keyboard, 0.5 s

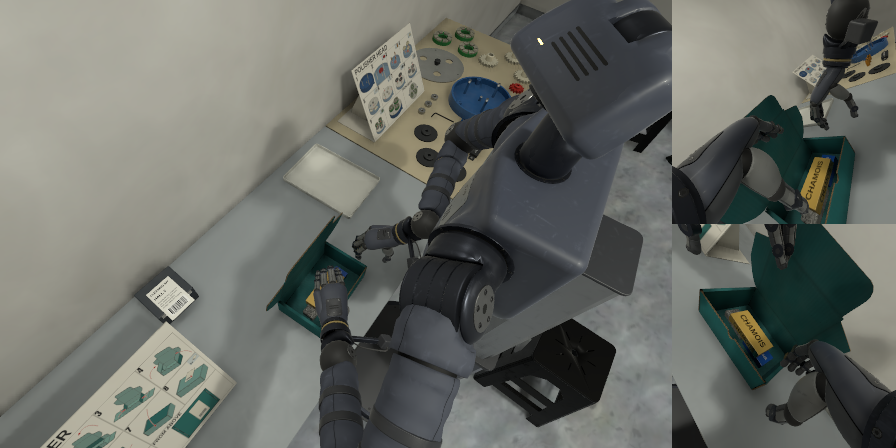R 166 947 475, 0 100 0, -99 0 17, 61, tips 15 9 124, 21 84 125, 4 85 125, -12 85 122, -27 86 110. L 56 868 328, 1 89 46, 11 46 -88, 96, tips 15 12 123, 21 -106 124, 4 -107 125, -13 -106 121, -28 -104 103. Base. Camera 1077, 5 85 52, 100 -6 0

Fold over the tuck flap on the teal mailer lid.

R> a18 w19 i4 q16 l1 x19 thumb 1 14 -2 index 0 -7 -1 middle 0 -4 -1 little 0 -3 -1 L> a10 r55 w48 i5 e9 j2
